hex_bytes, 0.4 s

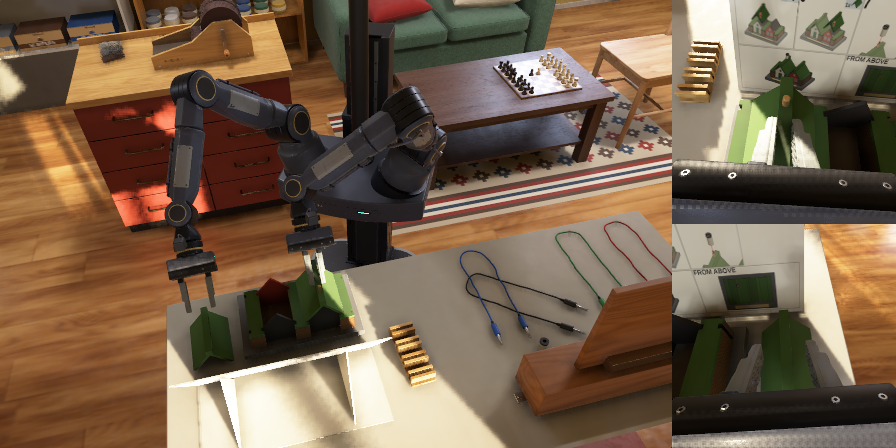R -368 1033 779, 20 62 -75, -97 0 -26, 46. L -88 1005 827, 16 69 -71, -98 0 -22, 15. Base. Camera 1148, -3 70 71, 100 4 0

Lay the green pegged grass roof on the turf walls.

80080080080080080094A7B47FD850800800800FFA800800800
